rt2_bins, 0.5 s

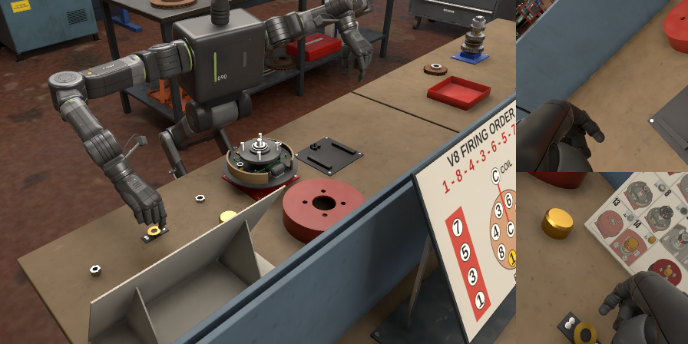R 504 -496 869, -1 0 -100, 92 38 0, 28, tips 15 17 125, 15 77 126, 7 43 74, -10 41 66, -21 39 60. L 421 259 1043, 0 0 -100, -100 -2 0, 31, tips 15 -15 125, 15 -78 125, 6 -43 74, -10 -40 66, -22 -39 60. Base. Camera 1394 -738 1639, -69 44 -58, 55 83 -3

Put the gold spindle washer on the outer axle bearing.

0 128 129 106 128 127 126 179 128 128 128 128 128 128 128 128 128 128 128 128 128 128 128 128 128 128 128 128 128 174 128 128 128 128 128 128 128 128 128 128 128 128 128 128 128 128 128 128
